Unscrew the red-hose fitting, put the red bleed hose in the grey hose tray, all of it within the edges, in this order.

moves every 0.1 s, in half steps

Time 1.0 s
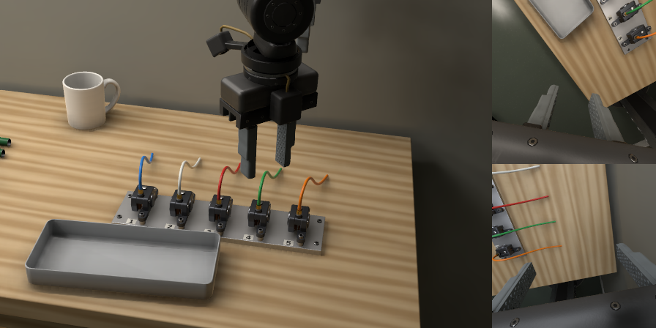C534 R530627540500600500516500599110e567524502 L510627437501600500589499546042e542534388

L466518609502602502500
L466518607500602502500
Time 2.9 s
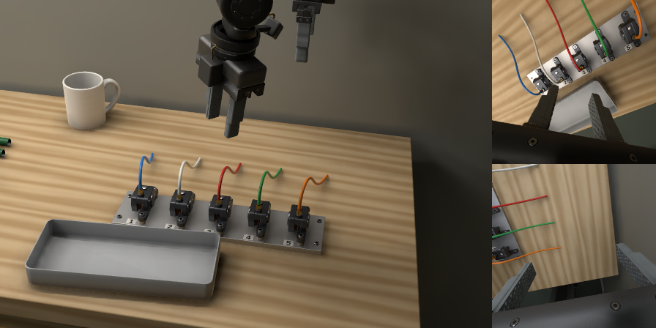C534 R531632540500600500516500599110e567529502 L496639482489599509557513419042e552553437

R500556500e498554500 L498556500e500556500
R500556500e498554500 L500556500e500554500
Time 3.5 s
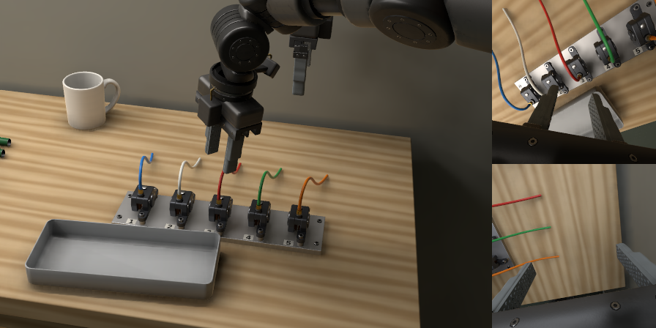C534 R531649540500600500516500599110e567544502 L495657482489599508557513419042e552568437

R500544500e500544500 L500542500e498544498
R500532500e502536498 L500532500e498536498
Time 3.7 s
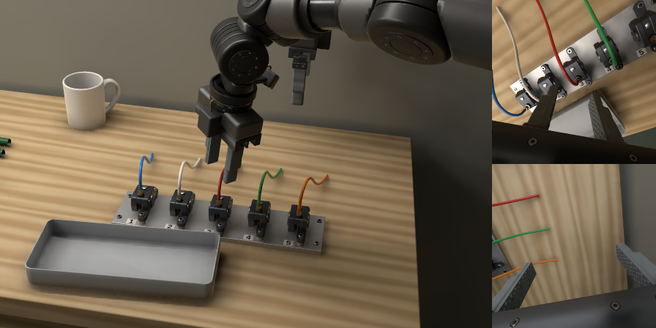C534 R530653540500600500516500599110e567549502 L495660482489599509557513419042e552573437

R500514500 L500516500
hold
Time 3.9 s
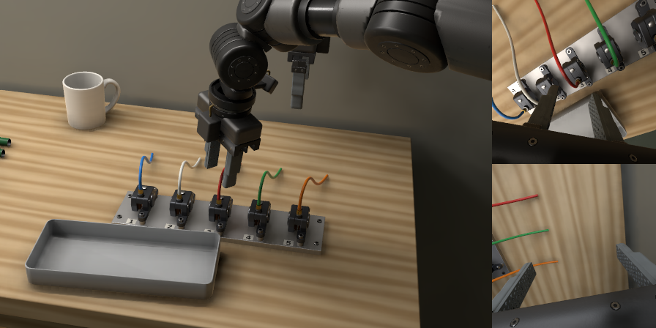C534 R530654541500600500516500599110e567551502 L495662482489599508557513419042e552576437

hold
hold
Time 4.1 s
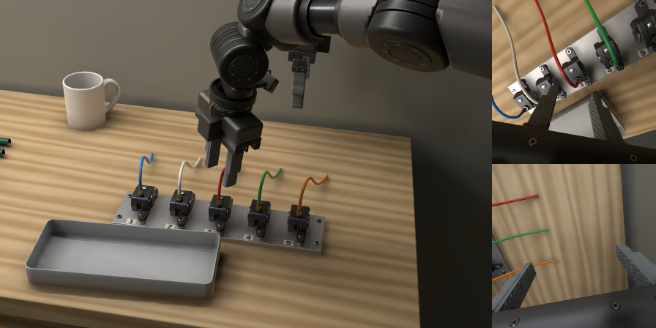C534 R530654540500600500516500599110e567551502 L495662482489599508557513419042e552576437

hold
R500502500
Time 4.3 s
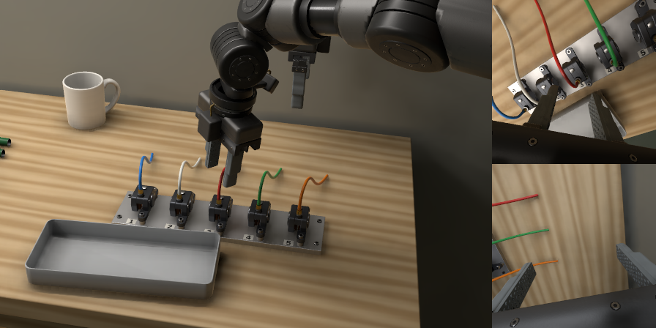C534 R530654540500600500516500599110e567551502 L495662482489599508557513419042e552576437

L500504500
L500514500
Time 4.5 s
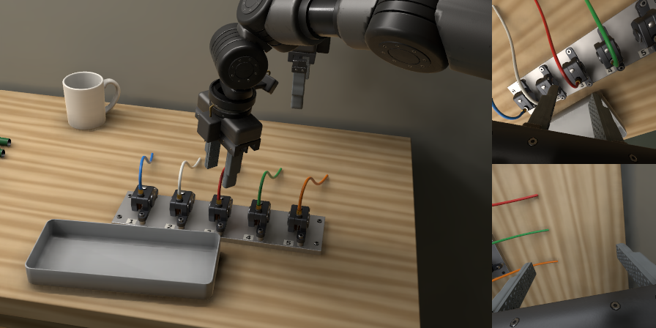C534 R530655540500600500516500599110e567551502 L495662482489599508557513419042e552576437

L500528500
L500544500
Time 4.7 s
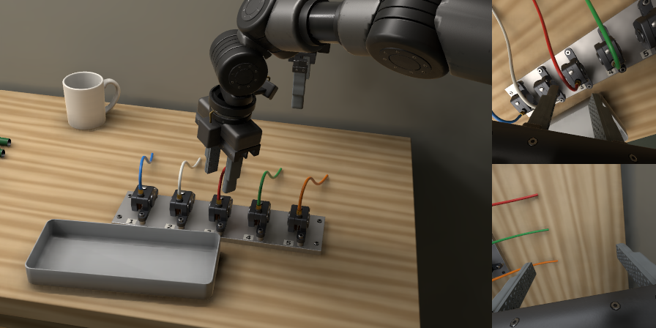C534 R531654540500600500516500599110e567551502 L495666482489599508557513419042e552578438

L500550500500500502478
L498544500
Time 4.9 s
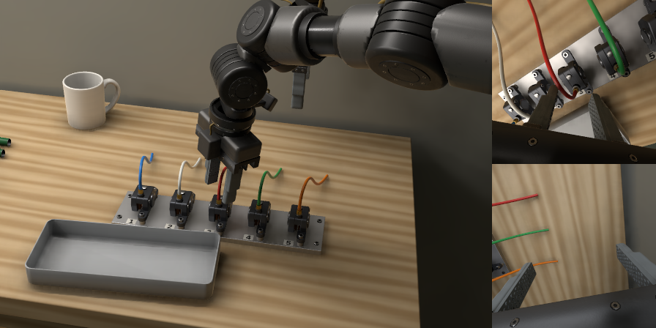C534 R530655540500600500516500599110e567551502 L495671482489599508557513419042e553582439

L498532500
L500522500
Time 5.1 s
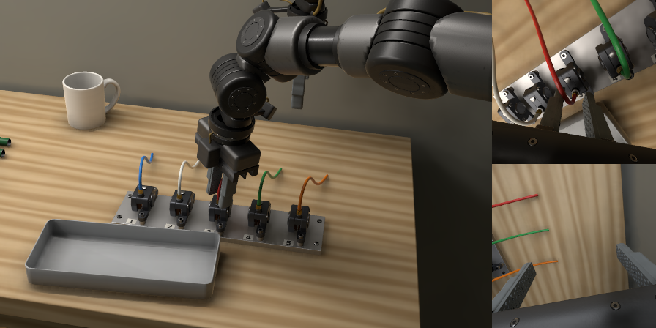C534 R530655540500600500516500599110e567551502 L495674482489599508557513419020e553585440

L502512500
hold
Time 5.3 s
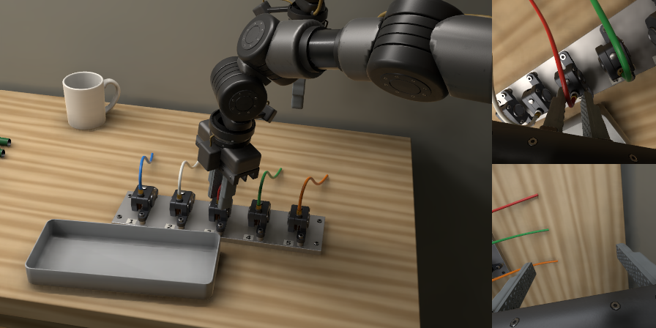C534 R531655540500600500516500599110e567551502 L495675482489599508557513419020e554587440

L500502500
hold
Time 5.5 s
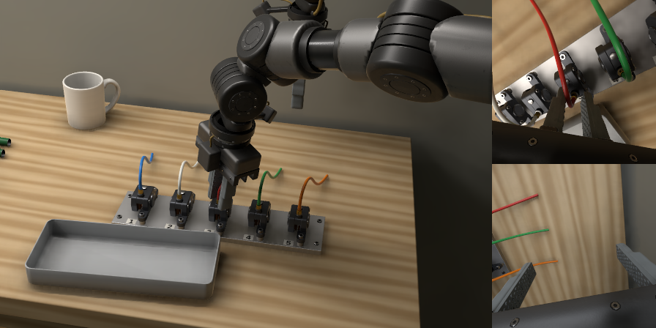C534 R531655540500600500516500599110e567551502 L495675482489599508557513419020e554587440

L500500500500500500480
hold
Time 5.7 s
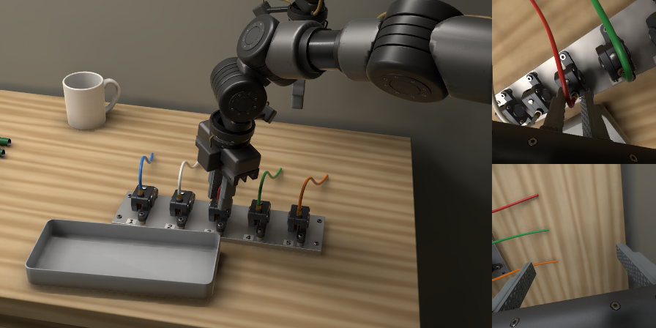C534 R530655540500600500516500599110e567551502 L495676482489599508557513419020e554587440

hold
hold
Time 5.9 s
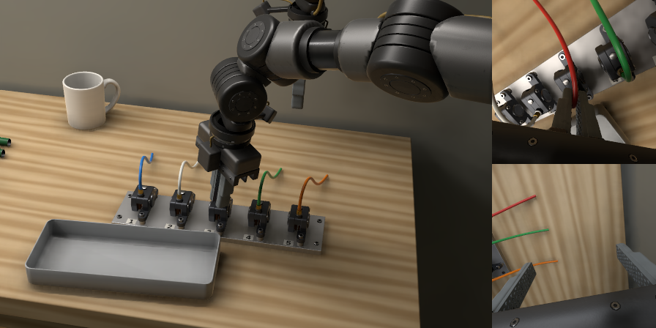C534 R531655540500600500516500599110e567551502 L495676482489599508557513419007e554587440

hold
hold
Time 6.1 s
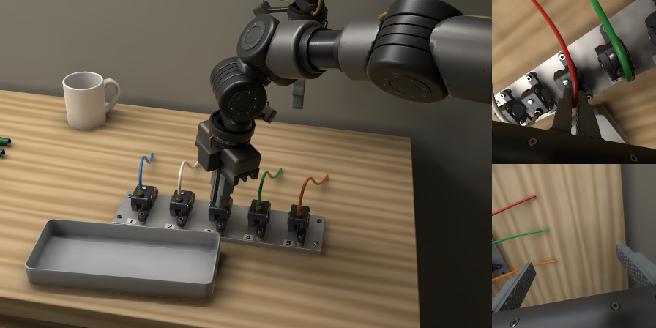C534 R530655540500600500516500599110e567551502 L495676482489599508557513419007e554587440

L500500500502500500500
hold
hold
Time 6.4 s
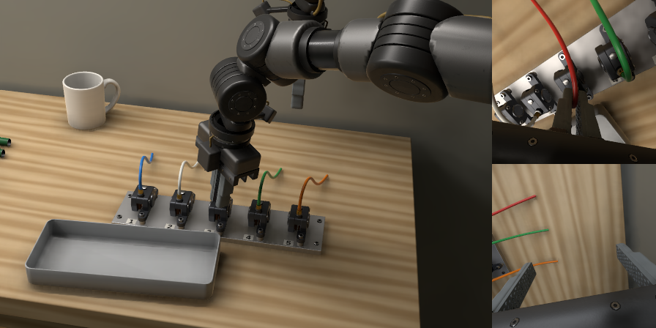C534 R530655541500600500516500599110e567551502 L495676482489599508557513419007e554587440

L500500500506454496500
L500500500512408492500
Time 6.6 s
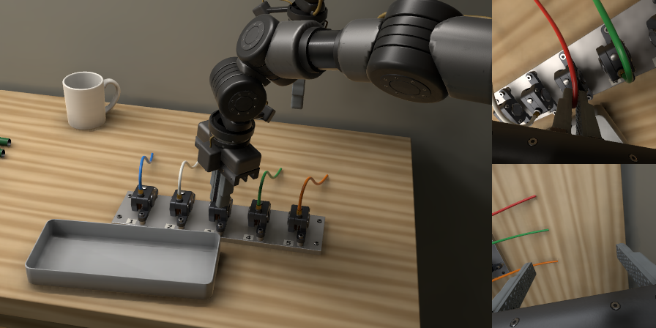C534 R530655540500600500516500599110e567551502 L495676482489599508565513425007e554588441

L500500500514386490500e510522512
L500500500514384490500e506512506
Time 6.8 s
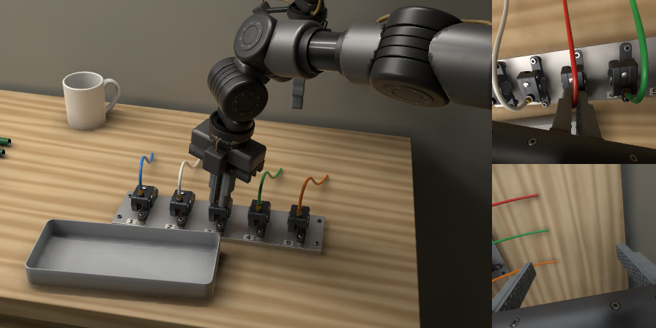C534 R530655541500600500516500599110e567551502 L495675482489599508590513458007e555590443

L500500500514384490500e498502500
L500500500514382490500e498500498
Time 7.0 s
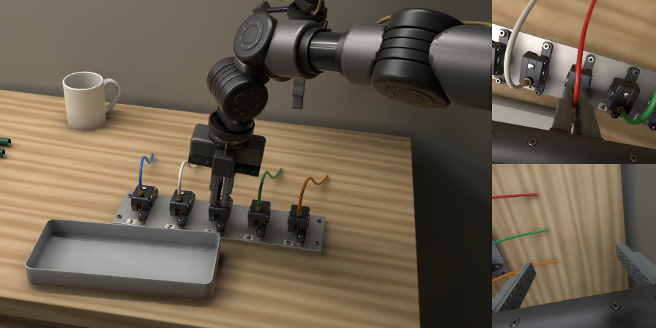C534 R530655541500600500516500599110e567551502 L495675482489599509599512488007e556591443

L500502500512386490500e498498500
L502502500512386490500e500500500
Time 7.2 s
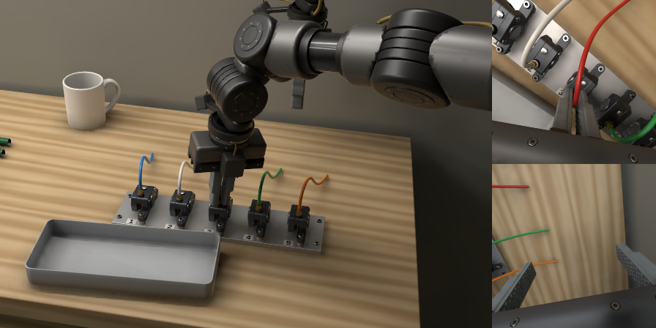C534 R530655540500600500516500599110e567551502 L495675482489599509592506539007e556591443

L502502500512384490500e500502502
L502502500514384490500e498502498
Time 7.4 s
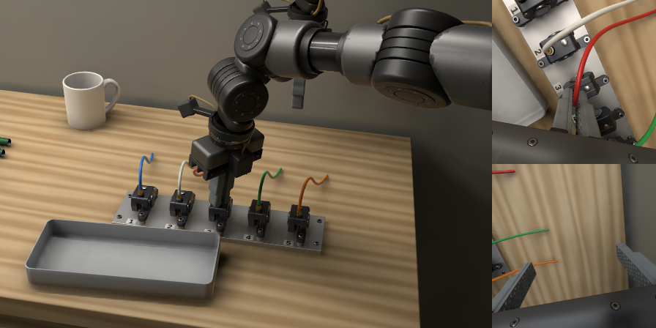C534 R531655540500600500516500599110e567551502 L495675482489599509569502573007e556591443

L502502500514384488500e500504502
L502502500514390488500e506510506
